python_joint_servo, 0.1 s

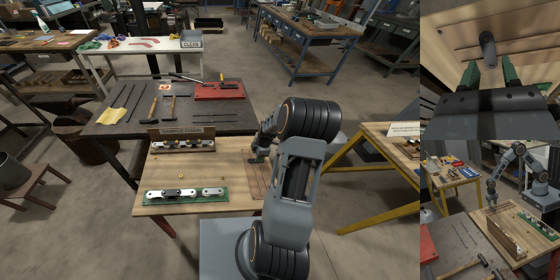R joints 15 34 109 0 37 75, 479 -110 68, -1 0 -100, -100 -1 1, 44. Torso joints 518. Base. Camera 18 163 724, 66 -3 -75, -5 -100 0
arm.servo_j([0.256, 0.587, 1.908, -0.002, 0.652, 1.308])
arm.gripper.move(0.044)
torso.move(0.518)
base.move(0.000, 0.000, 0.000)

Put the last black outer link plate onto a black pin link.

arm.servo_j([0.257, 0.649, 1.899, -0.002, 0.600, 1.307])
